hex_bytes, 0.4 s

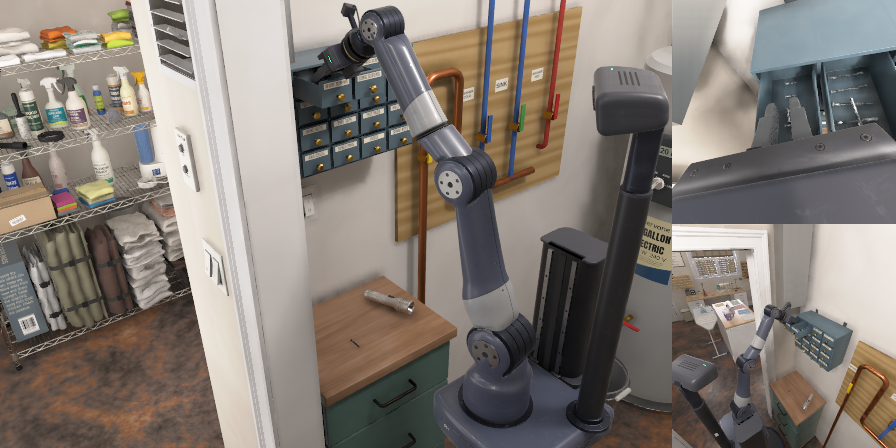R -49 347 1333, -57 56 60, 72 -1 69, 17. Camera 1126, -3 48 88, 100 5 0

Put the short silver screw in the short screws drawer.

7B17D546D80493580C96C
